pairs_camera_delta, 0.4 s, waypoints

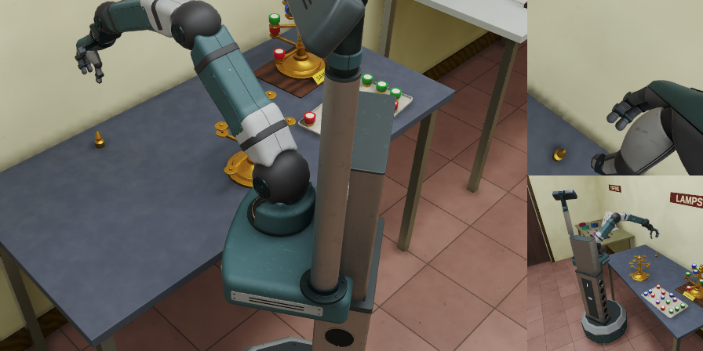R -453 -271 1782, -3 75 66, -66 -51 55, 45, tips 15 18 124, 24 77 125, 6 78 125. Base. Camera 1240, 0 -75 -66

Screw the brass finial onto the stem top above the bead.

position x=-14 y=+61 z=+73 rotation rx=+0.1 ry=-0.2 rz=-0.1 grip=-4 thumb thumb_x=+0 thumb_y=+0 thumb_z=+1 index index_x=+0 index_y=-1 index_z=+1 middle middle_x=+0 middle_y=-1 middle_z=+1 | base forward=+0 left=+0 turn_left=+0.0
